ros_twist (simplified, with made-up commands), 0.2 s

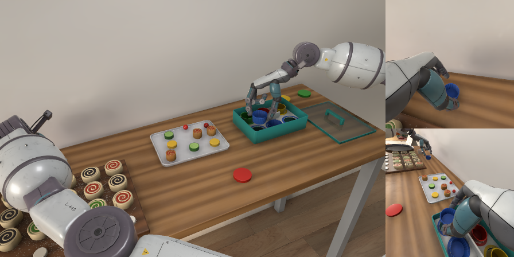R 790 -84 104, -26 31 -91, 77 64 0, 32, tips 21 21 153, 21 93 155, 9 54 85. L 1011 631 61, 18 -37 -91, -91 -42 0, 46, tips 21 -12 154, 21 -103 155, 9 -54 92. Camera 103 528 676, 73 -36 -58, -47 -88 -5

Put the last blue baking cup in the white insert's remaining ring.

right_twist: {linear: {x: -0.001, y: -0.001, z: -0.100}, angular: {x: 0.00, y: 0.00, z: 0.00}}
right_gripper: {position: 0.017}
right_thumb: {thumb_x: 0.000, thumb_y: 0.000, thumb_z: 0.000}
right_index: {index_x: 0.000, index_y: 0.000, index_z: 0.000}
right_middle: {middle_x: 0.000, middle_y: 0.000, middle_z: 0.000}
left_twist: {linear: {x: 0.002, y: 0.002, z: -0.052}, angular: {x: 0.00, y: 0.00, z: 0.00}}
left_gripper: {position: 0.039}
left_thumb: {thumb_x: 0.000, thumb_y: -0.021, thumb_z: 0.000}
left_index: {index_x: -0.001, index_y: 0.023, index_z: 0.000}
left_middle: {middle_x: 0.000, middle_y: 0.000, middle_z: 0.000}
